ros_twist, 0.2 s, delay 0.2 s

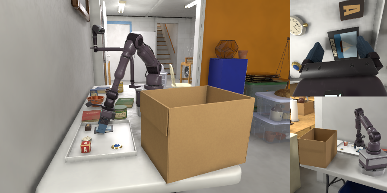R 411 -64 31, 26 -24 -94, -69 -73 0, 94. Camera 1015 652 424, -79 -56 -24, -58 81 0

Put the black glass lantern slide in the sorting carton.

twist: {linear: {x: -0.011, y: -0.012, z: -0.025}, angular: {x: 0.00, y: 0.00, z: 0.00}}
gripper: {position: 0.094}
